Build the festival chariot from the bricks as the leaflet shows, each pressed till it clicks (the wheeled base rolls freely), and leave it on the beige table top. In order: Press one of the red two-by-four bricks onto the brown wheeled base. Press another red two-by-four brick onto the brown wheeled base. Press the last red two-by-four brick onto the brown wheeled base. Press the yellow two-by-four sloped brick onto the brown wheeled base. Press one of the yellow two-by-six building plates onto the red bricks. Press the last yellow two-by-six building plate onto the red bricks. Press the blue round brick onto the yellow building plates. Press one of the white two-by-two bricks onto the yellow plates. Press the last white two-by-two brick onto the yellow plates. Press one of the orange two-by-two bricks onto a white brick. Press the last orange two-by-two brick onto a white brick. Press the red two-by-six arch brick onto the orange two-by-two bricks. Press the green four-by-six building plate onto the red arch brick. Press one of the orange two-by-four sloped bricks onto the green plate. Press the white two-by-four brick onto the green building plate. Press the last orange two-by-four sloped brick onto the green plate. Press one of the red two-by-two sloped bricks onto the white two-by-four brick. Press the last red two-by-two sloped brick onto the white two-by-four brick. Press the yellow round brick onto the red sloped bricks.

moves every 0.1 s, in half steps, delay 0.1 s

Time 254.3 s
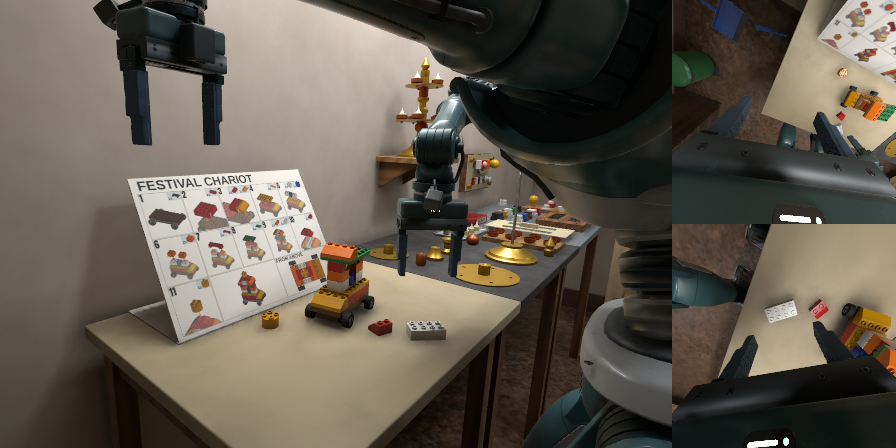C511 R540556419500600500400500496078e572476482 L454500370500600501547500588088e471467300

R500548500500498500500
R500524500
R498508500
hold
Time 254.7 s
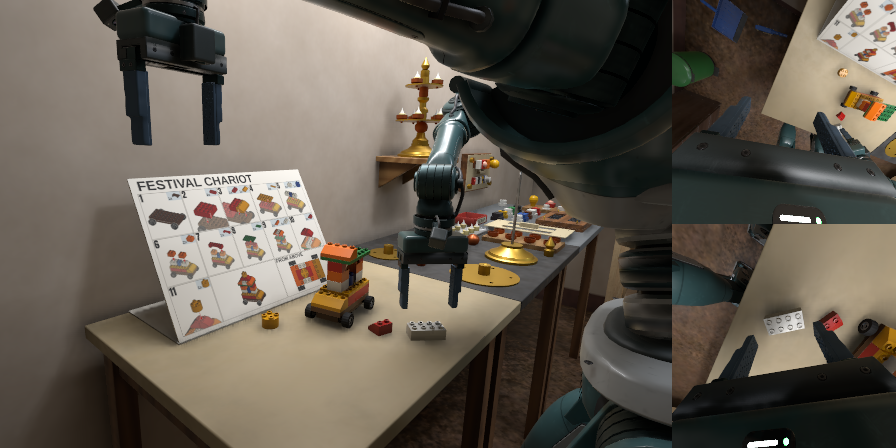C511 R541568419500600500400500492078e570483481 L454500370500600501547500588088e471467300

R500500500
hold
R500504500
R500524500
R500546502
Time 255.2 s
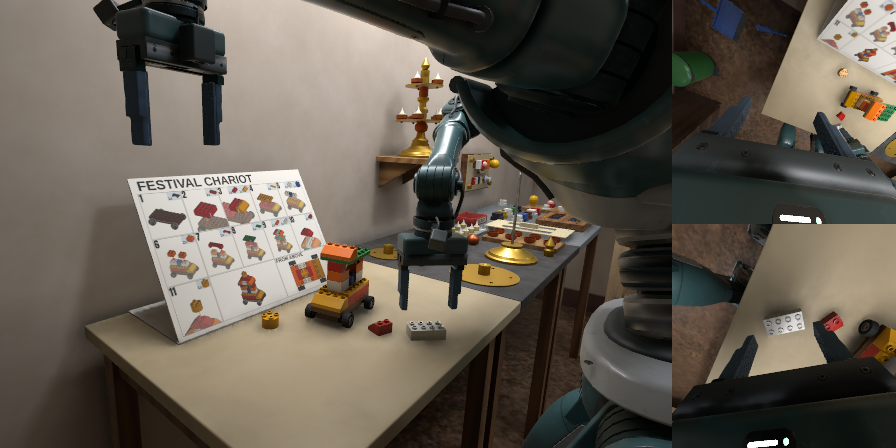C511 R541569419500600500400500492078e570483480 L454500370500600501547500588088e471467300

R500554502
R500550500
R502530500
R500510500
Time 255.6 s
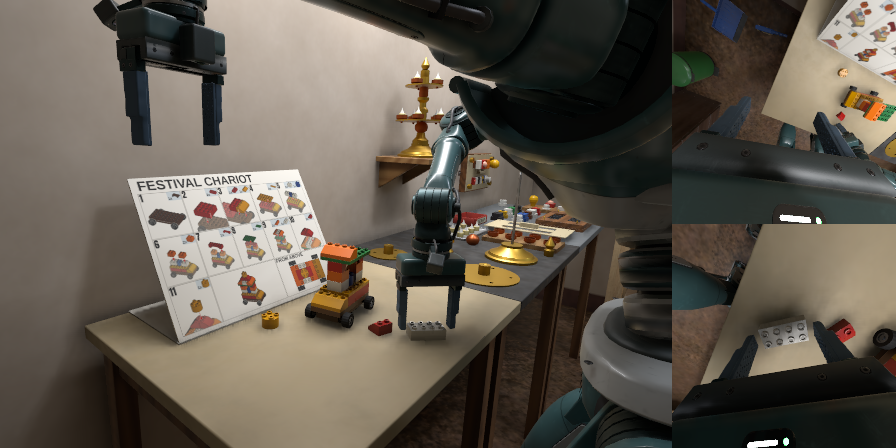C511 R541579419501600500400501492078e569490479 L454500370500600500547500588088e471467300

hold
R500500500500500500460
R500500498500500500460
R500500500500500500460
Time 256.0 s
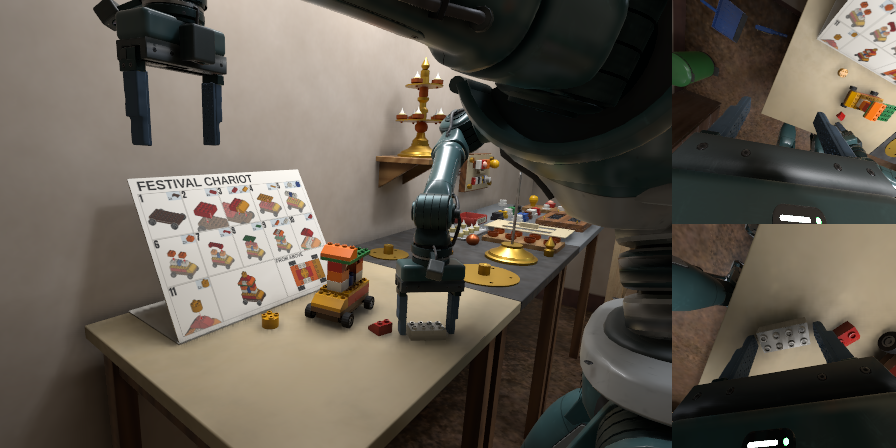C511 R541580419500600500400500492073e569491479 L454500370500600501547500588088e471467300

R500500500500500500460
R500500500500500500490
R500500500500500500490
R500500500500500500490
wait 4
R500472500
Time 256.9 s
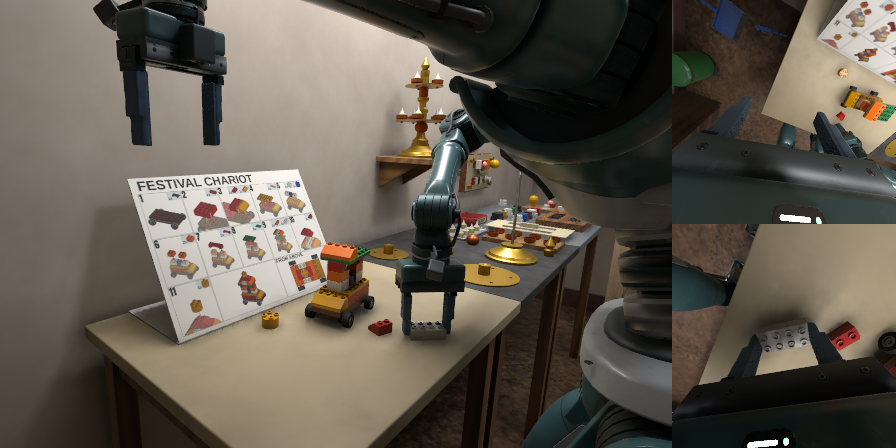C511 R541580419500600500400500492062e569491479 L454500370500600500547500588088e471467300

R498440500
R496408501500508500500e506438513
R493386507500520500500e514426516
R475380521500530500500e522424515
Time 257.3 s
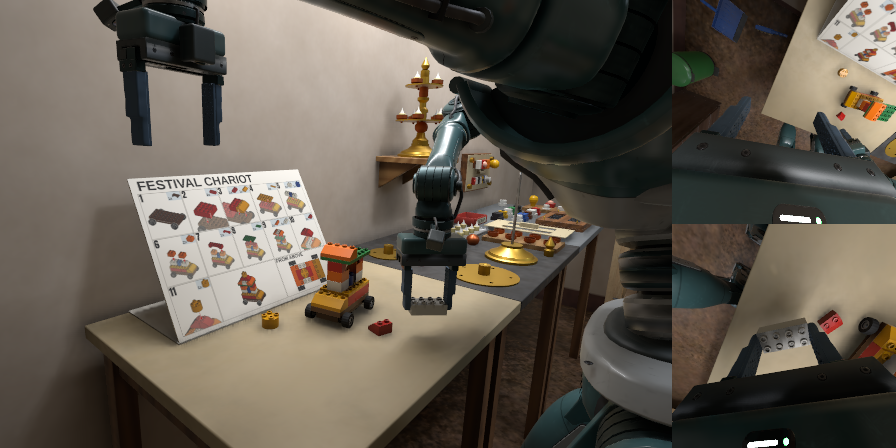C511 R540565419500600500400500496062e570483481 L454500370500600500547500588088e471467300

R453388534500540498500
R428410550500544498500
R408434564502544500500
R399450572502542500500
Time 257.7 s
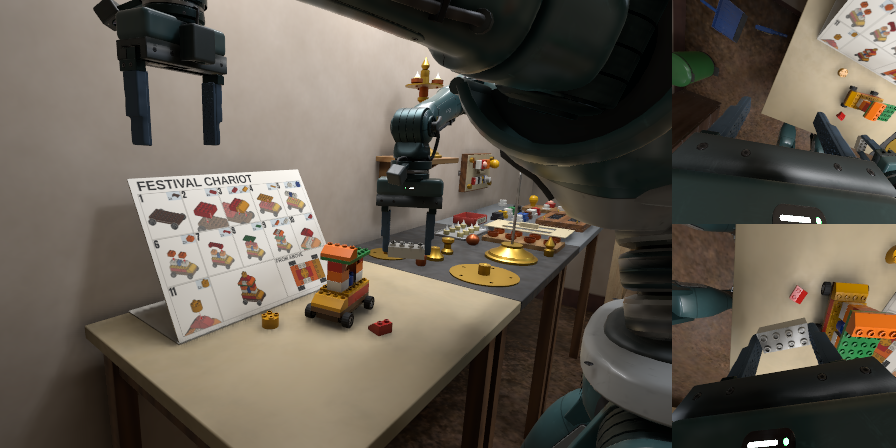C511 R529543428500600500403500525062e575469483 L454500370500600501547500588088e471467300

R397460572500538500500
R410482564500526500500
R428506550502514502500
R460520529
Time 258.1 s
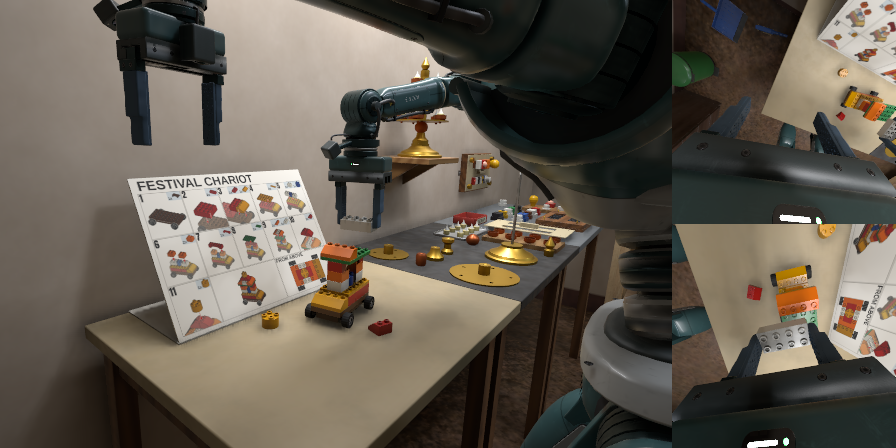C511 R509537442501600499412501547062e572468481 L454500370500600500547500588088e471467300

R486526510
R500522500
R500514498
R500506500
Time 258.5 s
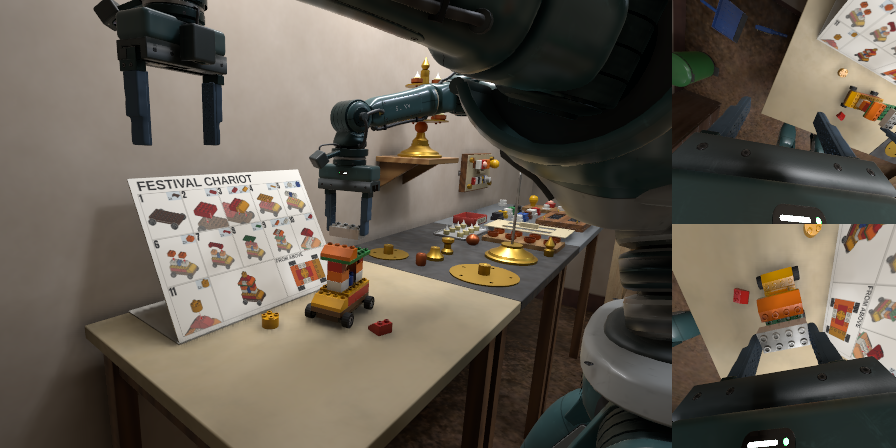C511 R506541444500600500412500548062e570471480 L454500370500600500547500588088e471467300

hold
hold
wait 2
R502504502498500498500
R501510504498502498500
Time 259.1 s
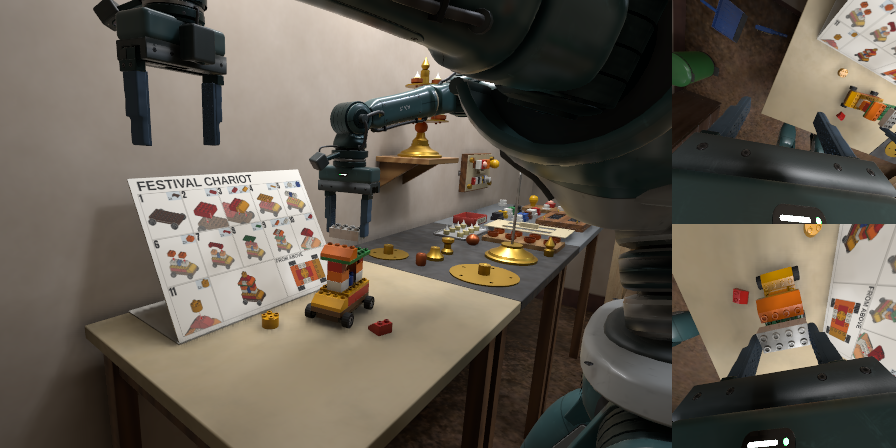C511 R506541444500600500412500548062e570471480 L454500370500600500547500588088e471467300

R501518504
R502522502
R500522498e496502497
R498518498e496502497
